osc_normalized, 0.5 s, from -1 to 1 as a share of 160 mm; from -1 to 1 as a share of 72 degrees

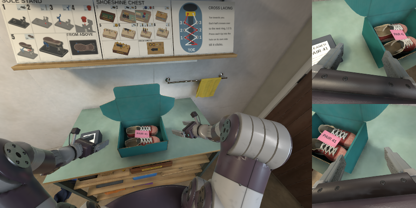R 406 -236 177, 70 41 -59, 50 -86 0, 94. L 404 241 177, 70 -40 -59, -49 -87 0, 94. Base. Camera 23 -15 709, 76 -14 -64, -18 -98 0

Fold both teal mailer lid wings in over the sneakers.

[0.595, -0.345, 0.197, -0.011, 0.022, -0.016, -0.99, 0.615, 0.283, 0.207, 0.008, 0.022, 0.008, -1.00, 0.000, 0.000, 0.000]
